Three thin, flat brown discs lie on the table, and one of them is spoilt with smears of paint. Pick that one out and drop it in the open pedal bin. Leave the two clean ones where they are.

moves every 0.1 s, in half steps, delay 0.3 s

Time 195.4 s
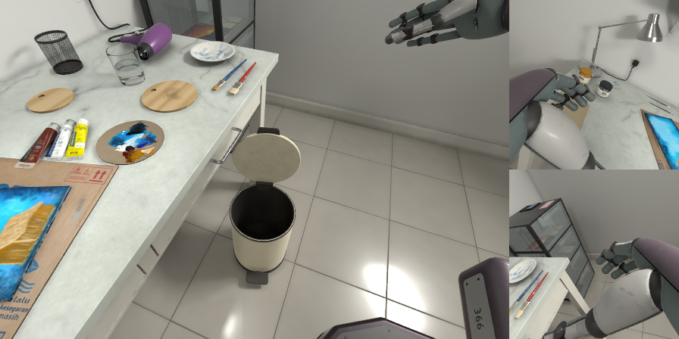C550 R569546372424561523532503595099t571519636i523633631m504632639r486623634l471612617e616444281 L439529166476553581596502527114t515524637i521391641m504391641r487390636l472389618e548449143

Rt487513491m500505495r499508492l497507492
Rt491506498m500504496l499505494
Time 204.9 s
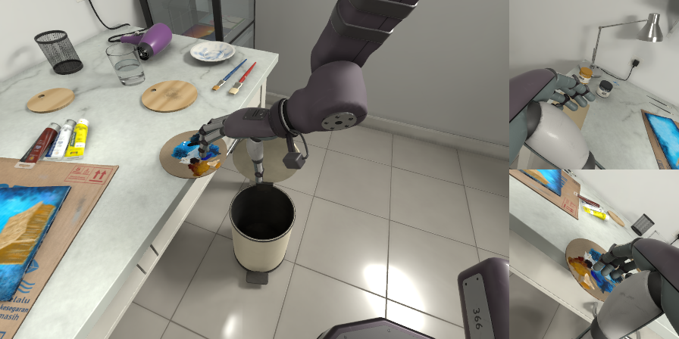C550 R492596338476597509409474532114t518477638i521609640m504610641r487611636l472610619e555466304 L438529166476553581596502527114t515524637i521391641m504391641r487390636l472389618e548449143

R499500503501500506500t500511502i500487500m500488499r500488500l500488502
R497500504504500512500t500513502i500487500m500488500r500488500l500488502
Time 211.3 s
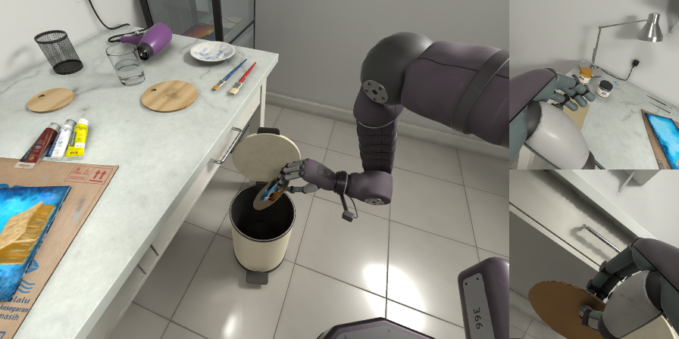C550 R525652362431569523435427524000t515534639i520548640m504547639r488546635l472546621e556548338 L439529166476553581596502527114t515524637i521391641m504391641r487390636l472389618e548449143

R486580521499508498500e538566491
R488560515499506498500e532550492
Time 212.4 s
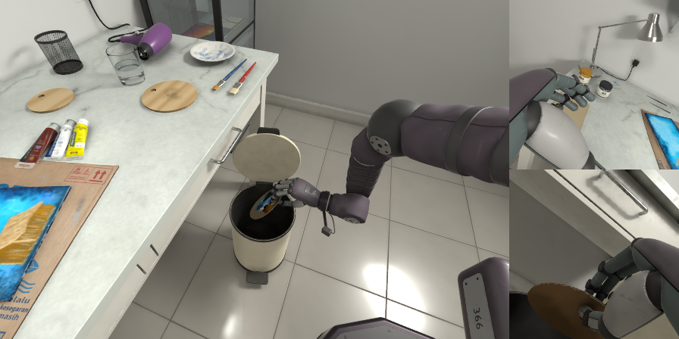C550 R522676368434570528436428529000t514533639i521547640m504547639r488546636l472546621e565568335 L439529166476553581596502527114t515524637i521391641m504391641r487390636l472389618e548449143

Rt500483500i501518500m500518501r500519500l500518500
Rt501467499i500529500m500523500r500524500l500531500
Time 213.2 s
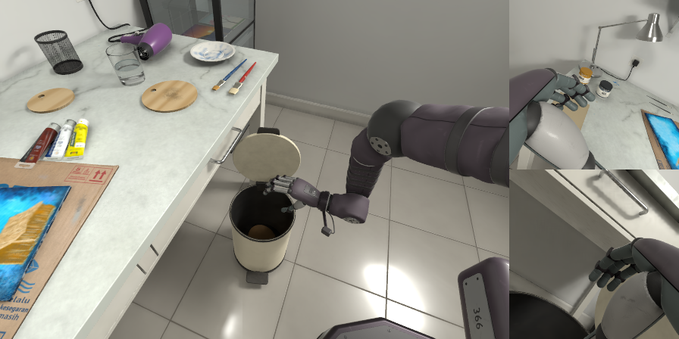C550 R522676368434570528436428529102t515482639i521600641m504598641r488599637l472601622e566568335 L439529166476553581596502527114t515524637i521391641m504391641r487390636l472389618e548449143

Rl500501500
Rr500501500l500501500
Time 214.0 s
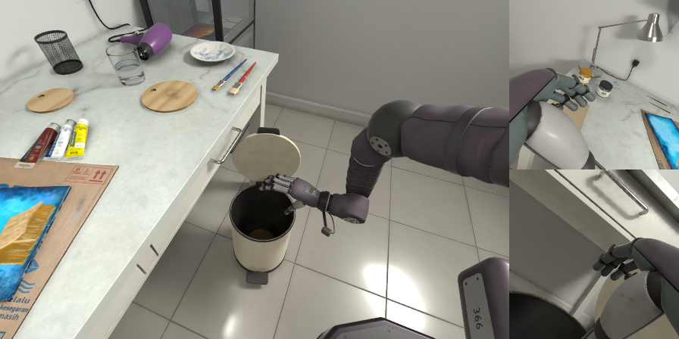C550 R522676368434570528436428529114t515475637i521610641m504610640r487610636l472611618e566569335 L439529166476553581596502527114t515524637i521391641m504391641r487390636l472389618e548449143

R527446479504502507500l500499500
R535432472505500509500
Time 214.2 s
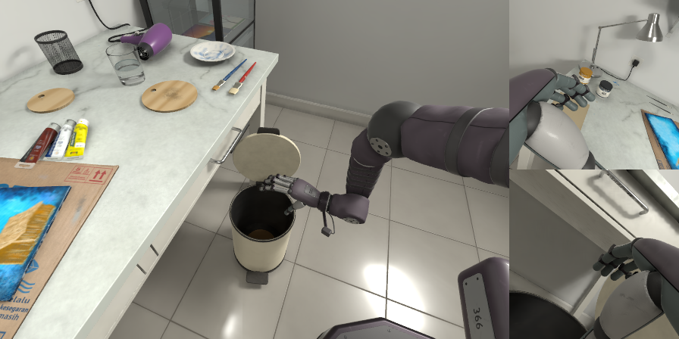C550 R523676368434570528436428529114t515475637i521610641m504610640r487610636l472612618e566568335 L439529166476553581596502527114t515524637i521391641m504391641r487390636l472389618e548449143

R541418467507500512500
R546412462507500512500l500503498e520448530
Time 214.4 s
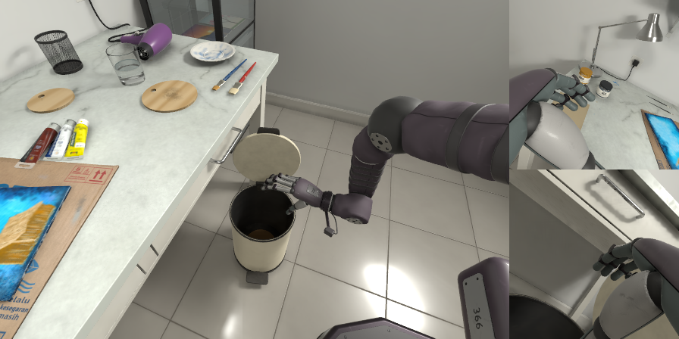C550 R525671366433568529438427528114t515475637i521610641m504610640r487610636l472611618e565565337 L439529166476553581596502527114t515524637i521391641m504391641r487390636l472389618e548449143

R546412462507500512500e527448531
R543420466507500512500
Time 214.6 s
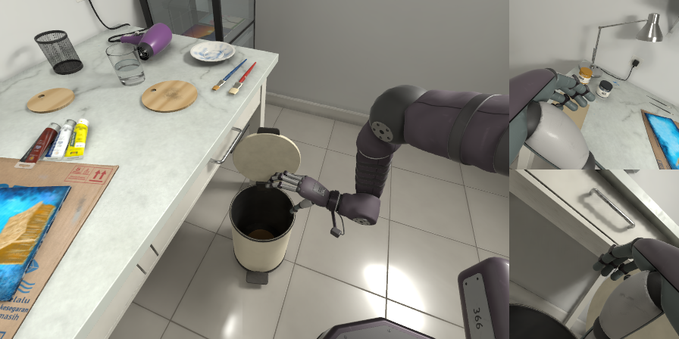C550 R528664364431566531440425527114t515475637i521610641m504610640r487610636l472607620e566561339 L439529166476553581596502527114t515524637i521391641m504391641r487390636l472389618e548449143

R534434471506500511500
R526448477504500507500
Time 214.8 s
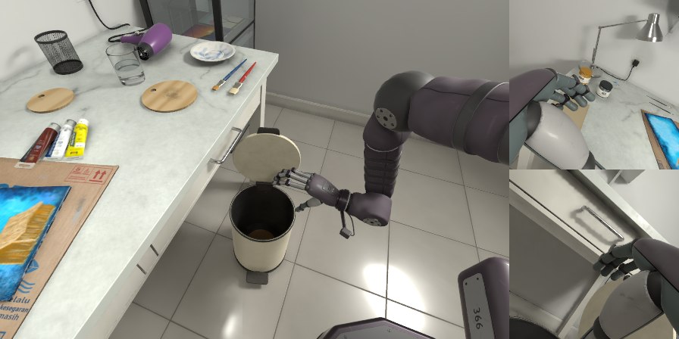C550 R532656360429562532443422526114t515475637i521610641m504610640r487610636l472607620e568556342 L439529166476553581596502527114t515524637i521391641m504391641r487390636l472389618e548449143

R516468487
R509484495
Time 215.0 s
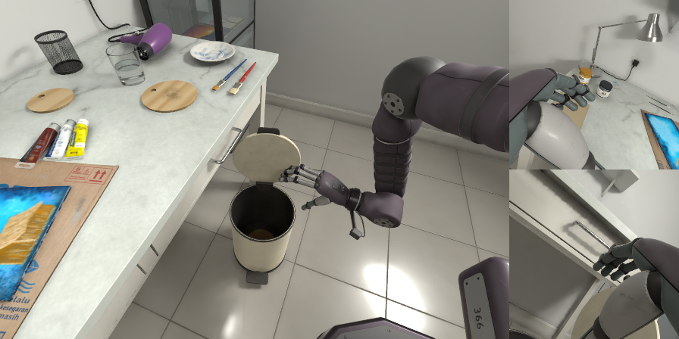C550 R536649358427559534446420524114t515476637i521610641m504610640r487610636l472607620e569552343 L439529166476553581596502527114t515524637i521391641m504391641r487390636l472389618e547449143

R504496498499498503500
hold
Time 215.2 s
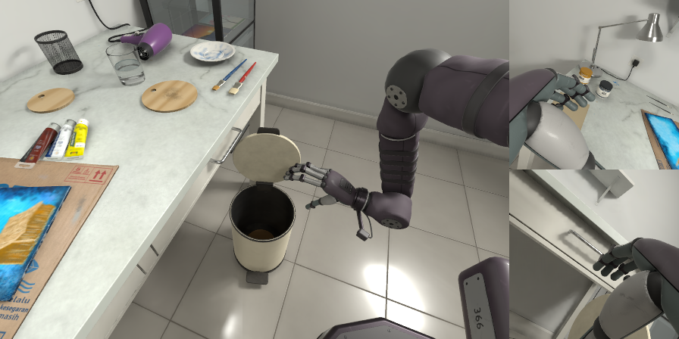C550 R537646356426558534447419524114t515476637i521610641m504610640r487610636l472607620e570550344 L439529166476553581596502527114t515524637i521391641m504391641r487390636l472389618e547449143

hold
hold
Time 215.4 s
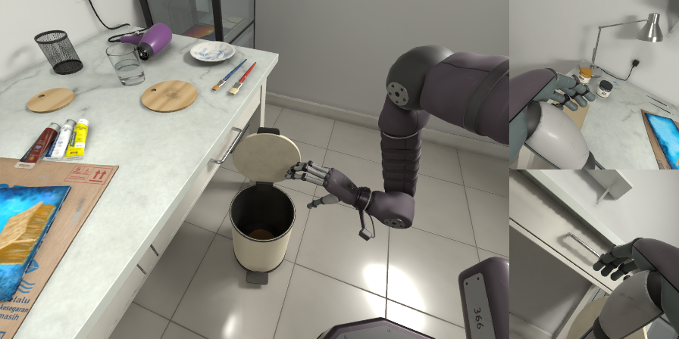C550 R537645356426558534447418524114t515476637i521610641m504610640r487610636l472607620e570550344 L438529166476553581596502527114t515524637i521391641m504391641r487390636l472389618e547449143

hold
hold
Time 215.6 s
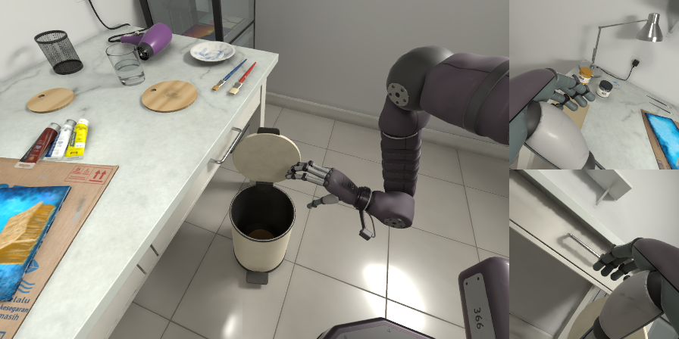C550 R537645356425558533447418523114t515476637i521610641m504610640r487610636l472607620e570550344 L438529167476553581596502527114t515524637i521391641m504391641r487390636l472389618e547449143

hold
hold
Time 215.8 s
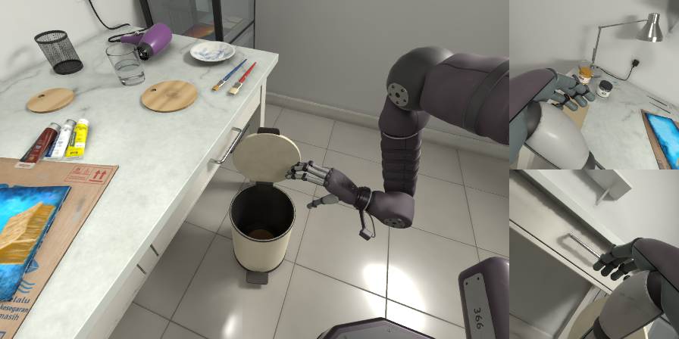C550 R538645356425558533447418524114t515476637i521610641m504610640r487610636l472607620e570550344 L438529166476553581596502527114t515524637i521391641m504391641r487390636l472389618e547449143

hold
hold
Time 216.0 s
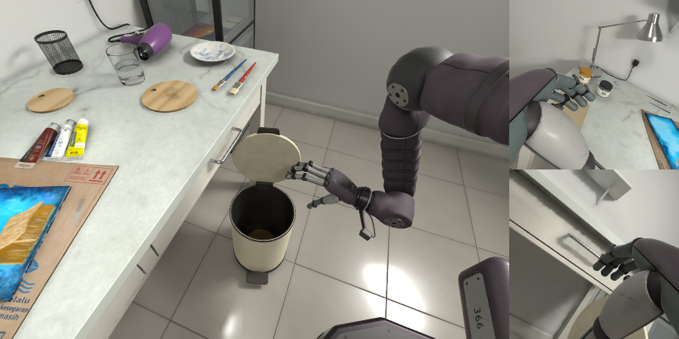C550 R538645356425558533447418524114t515476637i521610641m504610640r487610636l472607620e570550344 L439529166476553581596502527114t515524637i521391641m504391641r487390636l472389618e547449143

hold
hold
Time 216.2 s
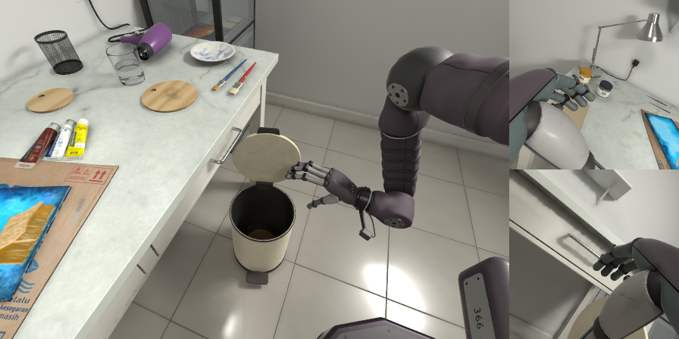C550 R537645356425558533447418524114t515476637i521610641m504610640r487610636l472607620e570550344 L439529166476553581596502527114t515524637i521391641m504391641r487390636l472389618e547449143

hold
hold
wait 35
done
